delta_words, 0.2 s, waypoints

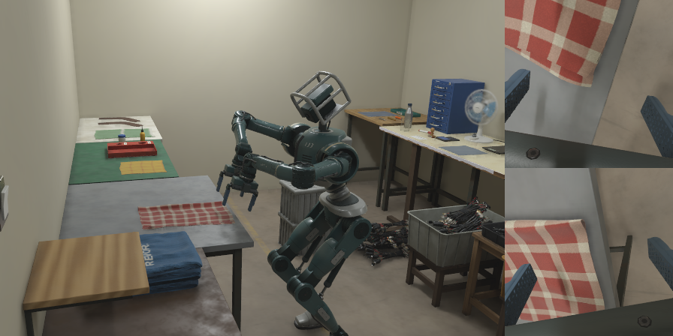R -87 768 2127, -28 95 -10, 91 30 29, 110. L -48 767 1948, -29 95 -10, 91 30 27, 110. Base. Camera 1639, 1 29 96, 100 -2 0

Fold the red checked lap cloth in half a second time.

R right 0 tipaway 0 L away 1 B500500500
